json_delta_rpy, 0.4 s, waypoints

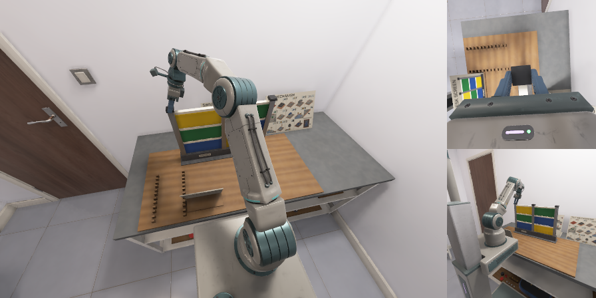R 670 267 432, 0 41 -91, 100 0 0, 37. Base. Head -11 49. Camera 1 135 854, 64 -13 -76, -20 -98 0

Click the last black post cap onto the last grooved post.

{"arm": {"position": {"x": -1.1, "y": -0.6, "z": -2.2}, "grip": 0.51}, "base": {"forward": -0.1, "left": 0.0, "turn_left": 0.0}, "head": {"pan": 0.1, "tilt": 0.0}}
